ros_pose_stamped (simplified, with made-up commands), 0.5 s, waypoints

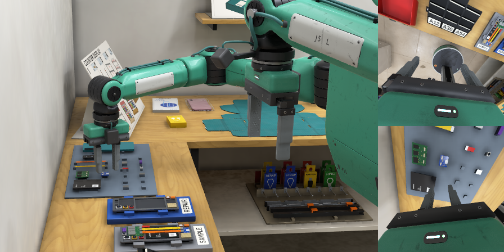R 616 -461 60, 0 -1 -100, -97 -24 0, 36. L 449 202 333, 0 0 -100, 0 -100 0, 110. Camera 845 1102 649, -27 -92 -29, -96 28 1
right_pose: {position: {x: 0.6155, y: -0.4606, z: 0.0601}, orientation: {x: 0.787, y: -0.617, z: 0.002, w: 0.002}}
right_gripper: {position: 0.0362}
left_pose: {position: {x: 0.4486, y: 0.2022, z: 0.3328}, orientation: {x: -1.000, y: 0.000, z: 0.001, w: 0.001}}
left_gripper: {position: 0.1100}

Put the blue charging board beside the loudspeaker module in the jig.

right_pose: {position: {x: 0.6138, y: -0.5220, z: 0.0547}, orientation: {x: 0.648, y: -0.761, z: 0.002, w: 0.005}}
left_pose: {position: {x: 0.4487, y: 0.2021, z: 0.3327}, orientation: {x: -1.000, y: 0.000, z: 0.001, w: 0.000}}
